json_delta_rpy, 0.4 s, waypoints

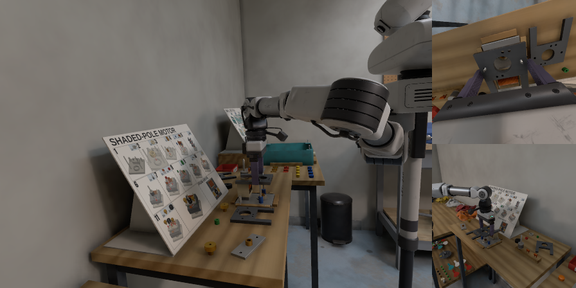R 599 27 83, 1 1 -100, 0 100 1, 94. Base. Camera 470 806 304, 32 -94 -13, -95 -31 -7

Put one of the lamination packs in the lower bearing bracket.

{"arm": {"position": {"x": 0.3, "y": 0.2, "z": -35.8}, "grip": 0.76}, "base": {"forward": -0.1, "left": 0.0, "turn_left": 0.0}}
